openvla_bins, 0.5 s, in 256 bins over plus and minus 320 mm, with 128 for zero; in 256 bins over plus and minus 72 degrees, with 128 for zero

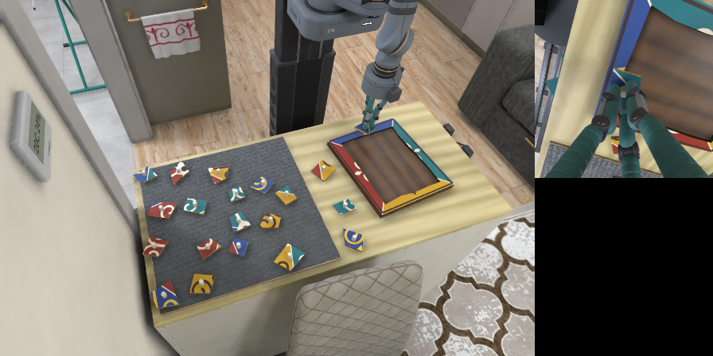R 318 -175 1167, -1 59 80, 100 6 -3, 10. Base. Camera 921, 0 -59 -81

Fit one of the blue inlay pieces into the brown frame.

159 130 141 128 137 141 0 128 128 128
